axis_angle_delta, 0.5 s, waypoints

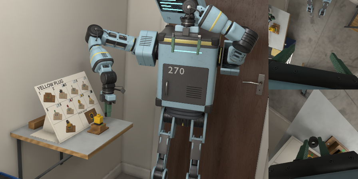R 310 -386 61, 0 0 -100, 72 69 0, 29. L 364 27 463, 0 0 -100, 0 100 0, 110. Base. Camera 1971 245 714, -92 -27 -27, -29 96 5

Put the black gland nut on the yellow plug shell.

right position: 8.5 -0.6 6.3; rotation: 0.01 0.01 1.00 44.6; gripper: 2.1
left position: 0.0 0.0 0.0
base: 0.0 0.0 0.0
